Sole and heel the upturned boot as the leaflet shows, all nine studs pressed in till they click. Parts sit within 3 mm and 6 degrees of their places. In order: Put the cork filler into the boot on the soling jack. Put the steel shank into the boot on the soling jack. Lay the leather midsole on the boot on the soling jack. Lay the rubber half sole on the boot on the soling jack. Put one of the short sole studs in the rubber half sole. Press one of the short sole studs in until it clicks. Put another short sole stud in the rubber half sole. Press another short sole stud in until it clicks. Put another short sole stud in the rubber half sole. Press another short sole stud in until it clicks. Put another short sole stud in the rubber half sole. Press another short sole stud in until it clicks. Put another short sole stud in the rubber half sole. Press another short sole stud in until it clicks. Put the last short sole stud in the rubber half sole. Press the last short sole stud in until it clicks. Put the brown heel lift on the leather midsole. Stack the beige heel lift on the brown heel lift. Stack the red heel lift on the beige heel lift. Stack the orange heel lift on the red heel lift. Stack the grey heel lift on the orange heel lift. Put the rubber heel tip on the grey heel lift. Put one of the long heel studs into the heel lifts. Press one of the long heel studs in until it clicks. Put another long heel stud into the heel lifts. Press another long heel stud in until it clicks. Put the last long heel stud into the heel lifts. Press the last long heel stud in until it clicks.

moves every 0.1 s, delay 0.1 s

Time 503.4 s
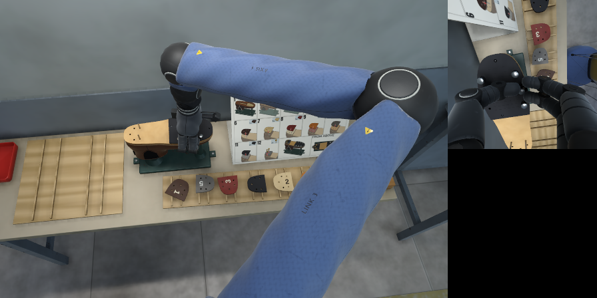C563 R481727375500600500487500401003t500485658i515508659m485513660e570605324

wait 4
Rt500501500m500498499
R499498499t500501500m500499500
R499495499t500498500i500502500m500502500
R499492499t500497500i500503500m500503500
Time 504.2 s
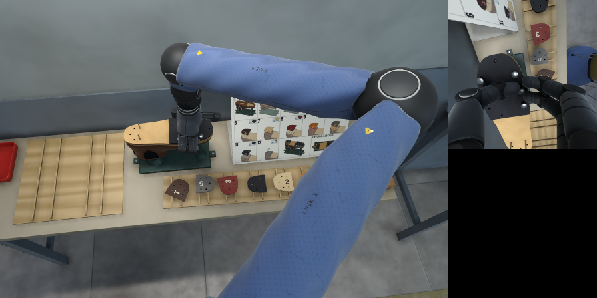C563 R481727375500600500487500401004t500485659i515508659m485513660e570605324

R500490500500503500500t500495500i500505500m500505500
R502491502500505500500t500497500i500507501
R505494505500507500500t500499500i500506501m500502500
R506498507500508500500
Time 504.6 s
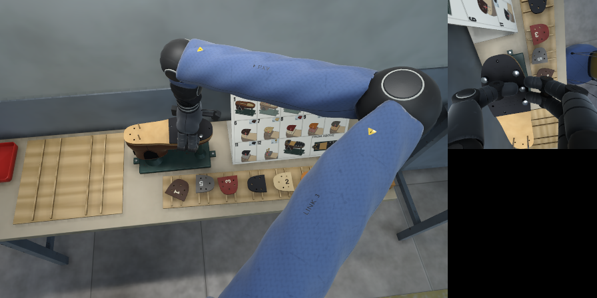C563 R481724376500600500483500401012t500481659i515513659m485517660e571604323

R505501506500507500500
R503504503500506500500i500501500
R500506500e498502502
R499507499e499504502
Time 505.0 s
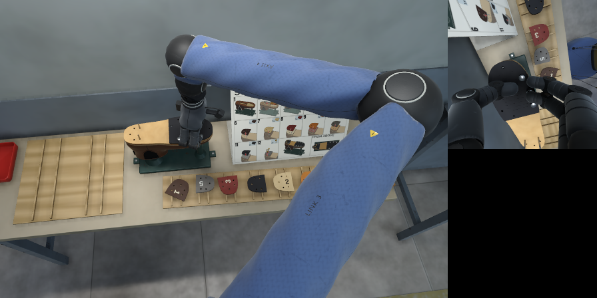C563 R484724379499600500473500404014t500481659i515517660m485517660e572605323

R499510499e498506503
R500512499m500501503e498508503
R500511500m500502504
Rm500503506
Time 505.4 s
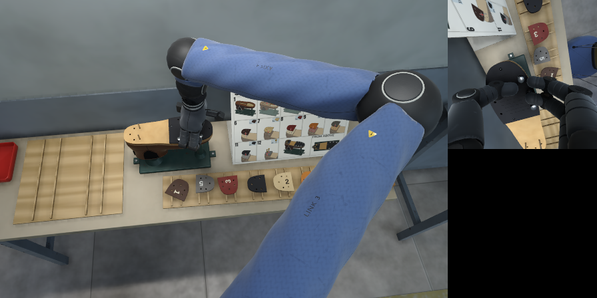C563 R484726378499600500473500404013t500481659i515517660m485516655e571606323

Rm500503507
Rm500502508
R500508500t500498500i500503500m500505509
R501504500501501498500m500506510
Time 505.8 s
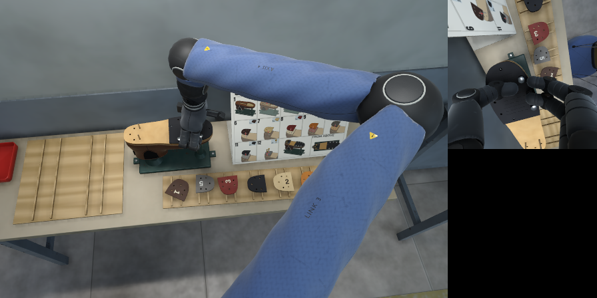C563 R484726378498600500473499404014t500481659i515517660m485517655e572606323

R504499500501503498500t500498500m500507511
R514498498500507498500m500507510
R527499496500511498500m500507508
R539504494501515498500
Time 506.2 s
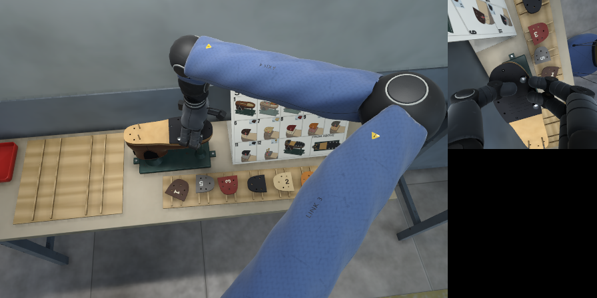C563 R486725379498600500468499405019t500479659i515520660m485520661e573606322

R544507494501518499500m500501500e527509477
R546508494500519499500m500497497
R546510495500519499500m500497496
R545508496500519499500m500497496
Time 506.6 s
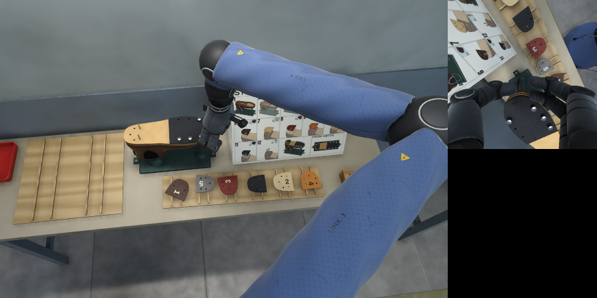C563 R504727378499600500446499416021t500479659i515520660m485524665e585609312

R544507496500519499500m500498497e522510476
R544508496500518499500e520509477
R544508496500518499500e520510476
R545508496500519499500e519510476
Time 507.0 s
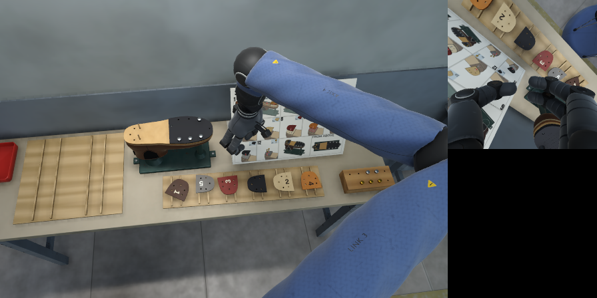C563 R525732376499600500423499436019t500479659i515520660m485520660e597614299

R546508496500519499500
R545507496500519499500
R544508495500519499500
R544508495500519500500
